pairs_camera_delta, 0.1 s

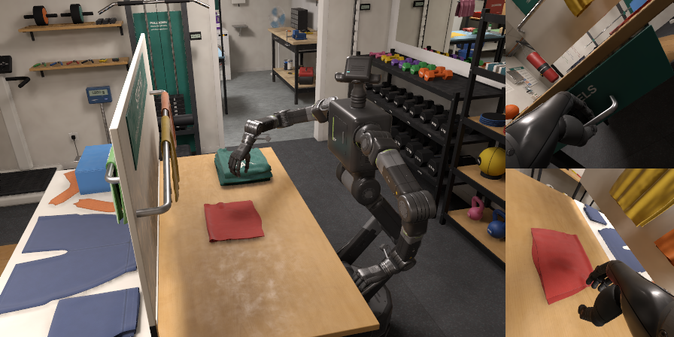R -51 19 1960, -1 92 40, -62 30 -72, 41, tips 15 19 124, 21 75 125, 4 74 125, -13 75 122, -27 77 109. L 399 475 1591, -39 86 33, 90 28 33, 2, tips 16 -41 123, 21 -58 125, 4 -58 125, -13 -60 122, -27 -57 109. Base. Camera 1837, -3 -90 -44

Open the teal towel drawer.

R: position x=+0 y=+0 z=+0 rotation rx=-0.1 ry=-0.1 rz=+0.1 grip=-1 thumb thumb_x=+0 thumb_y=+0 thumb_z=+0 index index_x=+0 index_y=+0 index_z=+0 middle middle_x=+0 middle_y=+0 middle_z=+0 ring ring_x=+0 ring_y=+0 ring_z=+0 little little_x=+0 little_y=+0 little_z=+0 | L: position x=+15 y=-4 z=+2 rotation rx=+0.1 ry=-0.3 rz=+0.0 grip=-2 thumb thumb_x=+4 thumb_y=-29 thumb_z=-15 index index_x=-1 index_y=+15 index_z=-6 middle middle_x=+0 middle_y=+8 middle_z=-4 ring ring_x=+1 ring_y=+5 ring_z=-2 little little_x=+0 little_y=+2 little_z=-1 | base forward=+0 left=+0 turn_left=+0.0
